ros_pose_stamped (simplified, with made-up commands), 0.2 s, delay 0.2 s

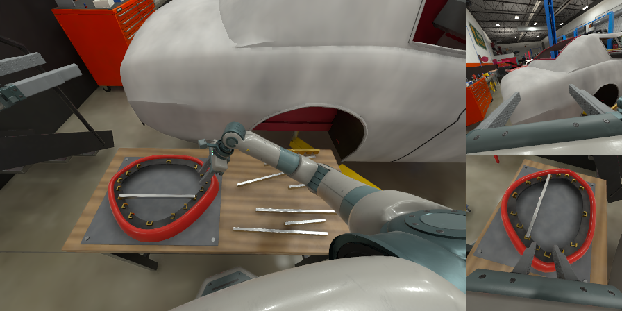R 544 -20 110, 9 50 -86, 98 -18 0, 44. L 674 256 545, 73 -68 -7, -68 -73 -1, 128. Base. Camera 129 -22 732, 60 -19 -77, -30 -95 0
right_pose: {position: {x: 0.5437, y: -0.0201, z: 0.1103}, orientation: {x: -0.741, y: -0.617, z: -0.203, w: 0.169}}
right_gripper: {position: 0.0437}
left_pose: {position: {x: 0.6735, y: 0.2561, z: 0.5448}, orientation: {x: 0.679, y: -0.273, z: 0.635, w: 0.246}}
left_gripper: {position: 0.1280}
base: {forward: 0.0000, left: 0.0000, turn_left: 0.000}

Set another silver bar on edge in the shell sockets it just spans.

right_pose: {position: {x: 0.5318, y: -0.1363, z: 0.1103}, orientation: {x: -0.724, y: -0.640, z: -0.192, w: 0.170}}
left_pose: {position: {x: 0.6735, y: 0.2559, z: 0.5449}, orientation: {x: 0.680, y: -0.273, z: 0.635, w: 0.245}}
base: {forward: 0.0000, left: -0.0001, turn_left: 0.000}
